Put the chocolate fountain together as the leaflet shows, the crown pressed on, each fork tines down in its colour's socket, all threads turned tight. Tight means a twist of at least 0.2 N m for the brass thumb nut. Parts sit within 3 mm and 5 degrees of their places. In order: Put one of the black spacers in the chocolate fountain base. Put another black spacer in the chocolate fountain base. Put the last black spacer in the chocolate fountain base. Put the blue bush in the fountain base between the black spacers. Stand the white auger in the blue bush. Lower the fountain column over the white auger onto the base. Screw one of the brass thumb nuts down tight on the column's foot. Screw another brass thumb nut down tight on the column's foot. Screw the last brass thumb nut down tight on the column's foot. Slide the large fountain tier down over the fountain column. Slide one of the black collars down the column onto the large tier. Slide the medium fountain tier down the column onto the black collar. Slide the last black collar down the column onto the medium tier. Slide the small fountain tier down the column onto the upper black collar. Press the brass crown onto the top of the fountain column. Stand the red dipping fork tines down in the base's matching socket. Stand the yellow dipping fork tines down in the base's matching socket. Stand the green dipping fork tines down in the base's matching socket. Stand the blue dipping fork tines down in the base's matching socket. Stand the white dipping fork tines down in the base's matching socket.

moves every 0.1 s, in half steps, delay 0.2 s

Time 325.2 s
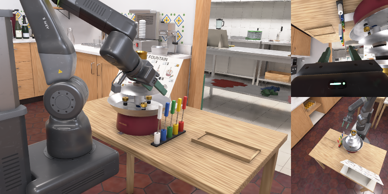C517 R516561468557564551433500575060e416457443

hold
hold
hold
hold
hold
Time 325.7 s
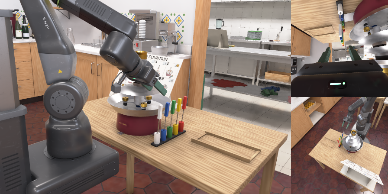C517 R516561468557564551433500575060e416457443

done
